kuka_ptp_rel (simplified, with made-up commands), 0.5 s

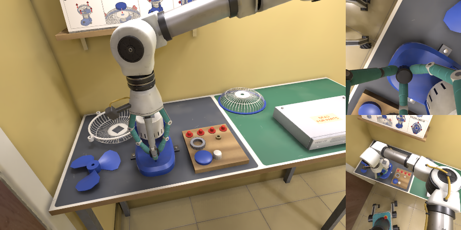R joints 76 33 -96 83 -101 75 -102, 539 -100 69, 0 0 -100, 89 -45 0, 21, tips 0 -16 199, 15 9 200, -14 9 199. Torso joints 420. Base. Camera 182 62 454, 69 -45 -57, -59 -80 -8

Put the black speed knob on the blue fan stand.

PTP_REL {A1 -0.93, A2 -0.19, A3 -0.55, A4 -0.10, A5 -1.39, A6 -1.35, A7 0.61}
GRIP(6.1)
